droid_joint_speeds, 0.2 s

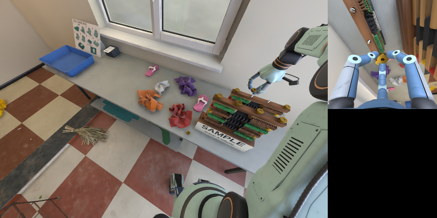R joints 22 30 73 5 69 -134, 531 -212 317, 2 2 -100, -34 94 1, 22, tips 0 -18 147, 16 10 147, -17 10 147. Torso joints 277. Base. Camera 40 218 774, 54 8 -84, 14 -99 0

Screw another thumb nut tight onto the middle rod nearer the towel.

[0.00, -0.01, 0.01, 0.00, -0.01, 0.00, 0.95, 0.000, 0.000, 0.000, 0.000, 0.000, 0.000, 0.000, 0.000, 0.000, 0.000, -0.098, -0.102, 0.00]
